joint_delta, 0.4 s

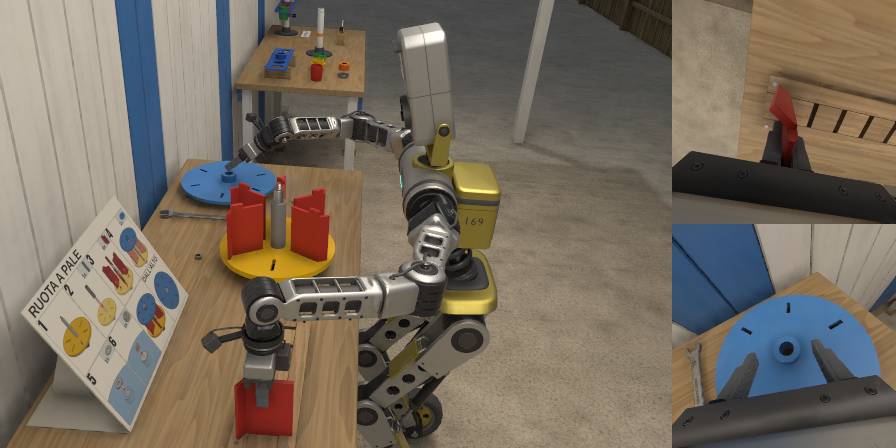R joints 73 59 -69 98 -139 72 61, 599 -361 950, 70 -25 -67, -34 -94 0, 74. L joints 132 80 -127 62 -86 97 -20, 368 630 960, 0 0 -100, 0 -100 0, 8. Torso joints 341. Base. Camera 251 1418 1766, 1 -87 -50, -100 -5 6

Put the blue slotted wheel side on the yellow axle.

R500501500500500499500500 L521488518489490538498492 B500500500
